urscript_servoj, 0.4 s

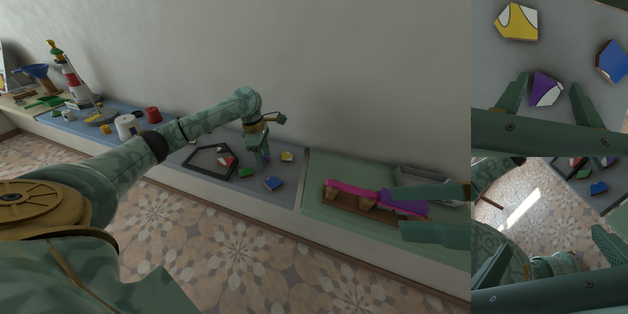R joints 72 32 -31 116 -106 106 -32, 434 -54 229, -19 80 -57, 92 -6 -39, 110. L joints 70 43 -45 88 112 -110 -4, 600 244 24, 11 -34 -93, -95 -30 0, 58. Torso joints 198. Camera 196 52 436, 57 46 -68, 62 -78 0
servoj([1.2563, 0.5551, -0.5481, 2.0232, -1.8432, 1.8557, -0.5598]) # right
rq_move(0) # right
servoj([1.2188, 0.7438, -0.7934, 1.5325, 1.9533, -1.9119, -0.0729]) # left
rq_move(121) # left
set_torso([0.198])

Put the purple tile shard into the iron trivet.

servoj([1.2095, 0.7389, -0.7930, 1.5301, 1.9387, -1.9003, -0.0797]) # left
